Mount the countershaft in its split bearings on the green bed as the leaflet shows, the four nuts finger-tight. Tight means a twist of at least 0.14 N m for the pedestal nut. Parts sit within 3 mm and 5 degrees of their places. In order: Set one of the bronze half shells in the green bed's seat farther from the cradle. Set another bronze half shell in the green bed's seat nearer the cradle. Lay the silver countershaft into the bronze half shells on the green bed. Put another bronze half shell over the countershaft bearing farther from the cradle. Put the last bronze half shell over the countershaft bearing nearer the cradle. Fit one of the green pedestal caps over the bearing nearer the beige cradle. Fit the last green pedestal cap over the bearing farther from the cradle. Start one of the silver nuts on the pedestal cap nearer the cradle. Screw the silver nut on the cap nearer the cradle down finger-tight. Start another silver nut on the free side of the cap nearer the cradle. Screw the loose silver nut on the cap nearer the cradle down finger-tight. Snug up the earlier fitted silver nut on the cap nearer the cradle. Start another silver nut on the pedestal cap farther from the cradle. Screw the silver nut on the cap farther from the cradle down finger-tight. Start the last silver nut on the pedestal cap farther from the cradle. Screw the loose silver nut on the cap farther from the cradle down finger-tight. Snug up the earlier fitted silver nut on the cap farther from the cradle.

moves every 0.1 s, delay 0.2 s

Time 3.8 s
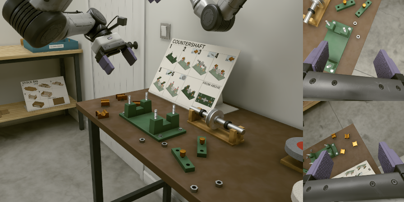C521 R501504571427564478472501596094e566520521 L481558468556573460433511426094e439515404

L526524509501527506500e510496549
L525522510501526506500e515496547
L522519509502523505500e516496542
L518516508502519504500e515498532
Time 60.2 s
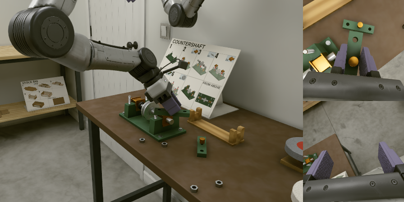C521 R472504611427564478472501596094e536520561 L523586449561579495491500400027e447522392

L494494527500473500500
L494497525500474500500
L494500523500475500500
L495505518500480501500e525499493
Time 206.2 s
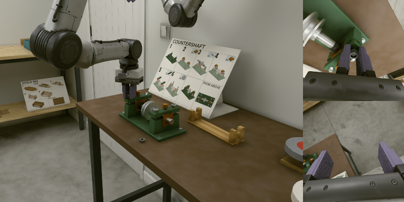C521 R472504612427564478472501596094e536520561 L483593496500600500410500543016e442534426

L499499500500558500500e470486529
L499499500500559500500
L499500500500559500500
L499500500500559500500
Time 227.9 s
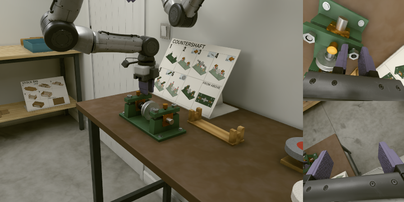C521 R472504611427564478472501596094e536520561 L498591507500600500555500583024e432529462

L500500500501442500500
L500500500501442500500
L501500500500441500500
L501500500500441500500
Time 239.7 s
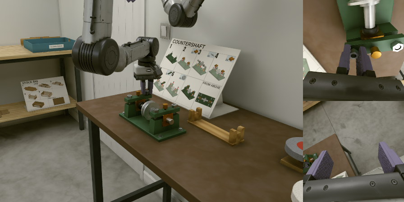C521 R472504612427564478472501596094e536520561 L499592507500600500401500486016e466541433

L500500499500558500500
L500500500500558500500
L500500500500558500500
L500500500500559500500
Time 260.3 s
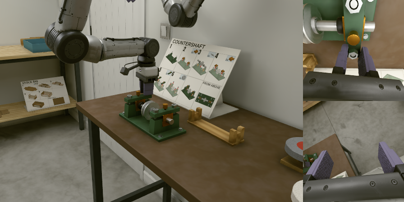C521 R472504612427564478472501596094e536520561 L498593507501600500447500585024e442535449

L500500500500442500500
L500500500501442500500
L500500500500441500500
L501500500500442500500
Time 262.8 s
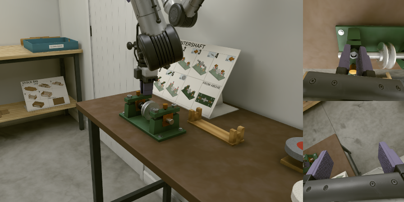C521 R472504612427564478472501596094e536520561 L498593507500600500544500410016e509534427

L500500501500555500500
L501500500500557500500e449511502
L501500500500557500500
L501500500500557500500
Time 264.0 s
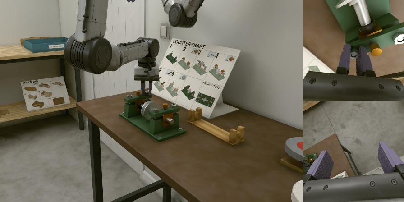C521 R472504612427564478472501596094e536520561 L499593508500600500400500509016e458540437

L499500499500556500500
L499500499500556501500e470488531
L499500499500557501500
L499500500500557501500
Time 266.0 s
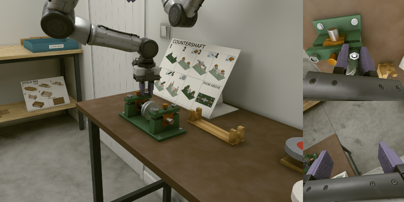C521 R472504611427564478472501596094e536520561 L498593507500600500595500531025e427520478

hold
hold
L500489500500496500500
L498478498500492500500
L493472495500481500500
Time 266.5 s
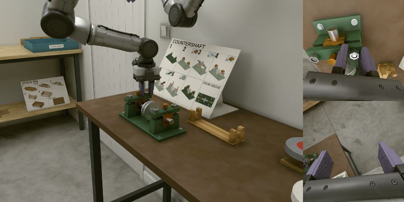C521 R472504611427564478472501596094e536520561 L498593507500600500595500531025e427520478

L489474492500471500500
L486481490500464500500
L485488490500462500500
L485495489500461500500
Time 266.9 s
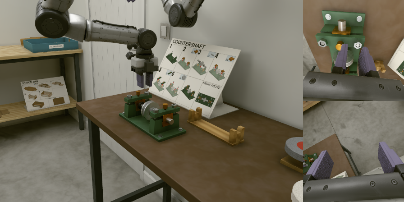C521 R472504612427564478472501596094e536520561 L496583505500600500584500554025e423519473

L485499489500461500500
L485504489500461500500
L486508490500461500500
L487514490500463500500
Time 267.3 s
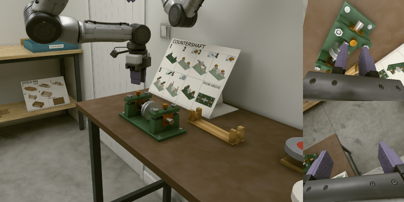C521 R472504611427564478472501596094e536520561 L490580501500600500544500590025e420522459

L487518491500466500500
L490522493500474500500
L493522495500483500500
L497518498500491500500
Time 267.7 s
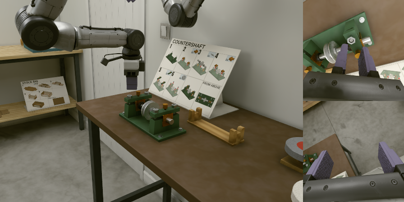C521 R472504611427564478472501596094e536520561 L484585497500600500492500600025e422525446

L499512500500496500475
L500506500
hold
hold
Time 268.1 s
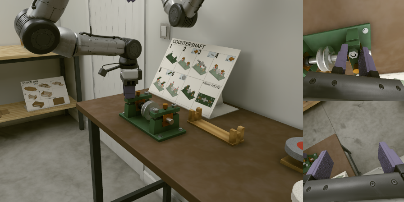C521 R472504611427564478472501596094e536520561 L482593496500600500475500597025e424527442

hold
hold
hold
hold
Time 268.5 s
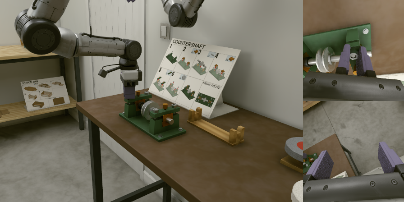C521 R472504611427564478472501596094e536520561 L482593495500600500475500597016e424527441

L501500500500521500500
L501500501500542500500
L501500500500553500500
L501500500500554500500
L500500500500554500500
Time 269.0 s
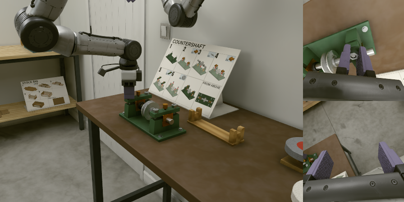C521 R472504611427564478472501596094e536520561 L482593495500600500503500600016e421525446

L500500500500550500500
L500500500500533500500
hold
hold
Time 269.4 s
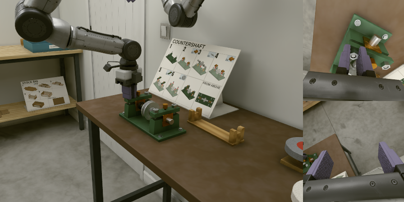C521 R472504612427564478472501596094e536520561 L482593496500600500569500572016e416519457

hold
L500500499500501500510
L500500499500501500508
hold
hold
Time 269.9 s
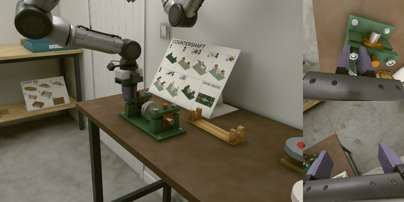C521 R472504612427564478472501596094e536520561 L482593496500600500577500564017e415518459

hold
hold
hold
hold
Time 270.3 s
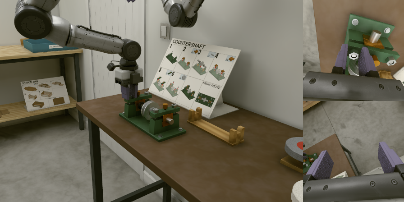C521 R472504611427564478472501596094e536520561 L482593495500600500577500563025e415518459

L500488500
L499477500501501501540
L496469499504506503540
L493469498506510505540e487486505
L492473497508513506540
L491478497509514506540
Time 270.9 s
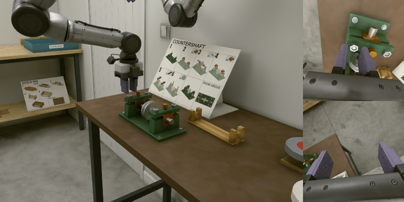C521 R472504612427564478472501596094e536520561 L482585495499600502579500561025e413516459

L492483496510515505540
L491485497510514505540
L492487497510514504540
L492488497511514504534
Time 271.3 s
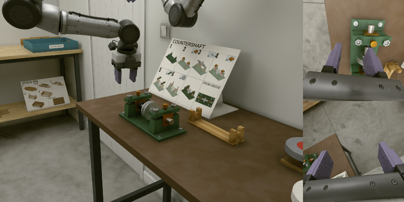C521 R472504611427564478472501596094e536520561 L478575494492598516590500544051e407510459

L492489496511515503500
L493489496511515502500
L493490497511515502500
L493490497511514502500
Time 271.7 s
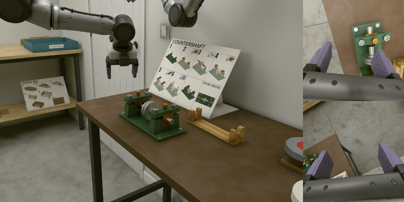C521 R472504611427564478472501596094e536520561 L475570492492594532597500525087e403506456

L493490497511514501500e488488478
L494491496511514500500e490489469
L495493496509512499500e492491466
L496493497507509499500e495492471
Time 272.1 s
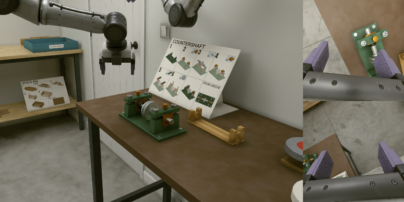C521 R472504612427564478472501596094e536520561 L472566491498588548600500504094e398501449

L498496499505505500500e498497481
L499498500502502500500
hold
hold
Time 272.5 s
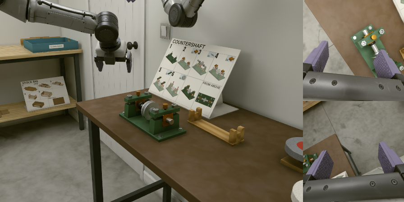C521 R472504611427564478472501596094e536520561 L470563490505582557600500490094e396498438

hold
hold
hold
hold
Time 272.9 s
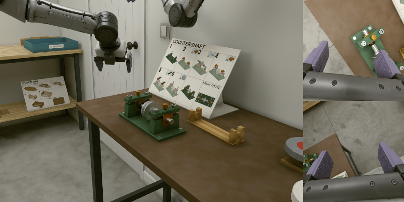C521 R472504611427564478472501596094e536520561 L470563490505582557600500490094e396497438

hold
hold
hold
hold
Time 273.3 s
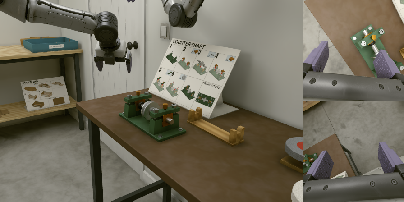C521 R472504611427564478472501596094e536520561 L470563490505582557600500490094e396497438

hold
hold
hold
hold
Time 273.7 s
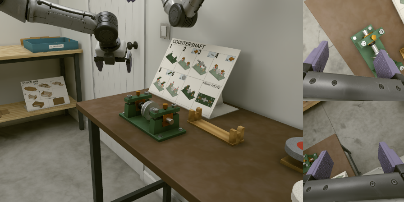C521 R472504611427564478472501596094e536520561 L470563490505582557600500490094e396497438

done
